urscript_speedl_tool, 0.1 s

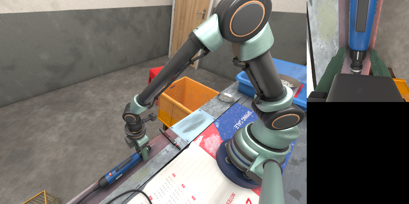R -49 490 253, 5 100 0, -65 4 76, 42. Camera 1256, 0 65 76, 100 0 0

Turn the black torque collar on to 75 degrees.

speedl(in_tool([0.000, 0.000, 0.000, 0.00, 0.00, 0.00]), a=5)
rq_move(120)
